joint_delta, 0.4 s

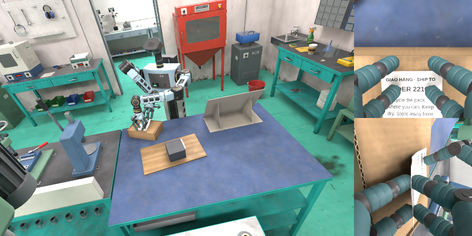R joints 131 -9 -131 125 -130 72 -34, 458 9 104, 87 3 -50, 50 1 87, 0, tips 19 -7 129, 19 5 128, -19 6 129, -19 -6 128. L joints 89 11 -86 71 -101 88 -28, 559 9 94, 17 0 -99, 2 -100 0, 29, tips 18 23 131, 19 -22 131, -19 -22 131, -19 22 131. Torso joints 673. Base. Camera 1442 748 936, -73 -35 -58, -34 93 -13

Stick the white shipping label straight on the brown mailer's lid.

R499501498498499497498500t500506497i500491495m500489495r500512494 L494495494493496495498501t500500500i500500500m500500500 B500500500
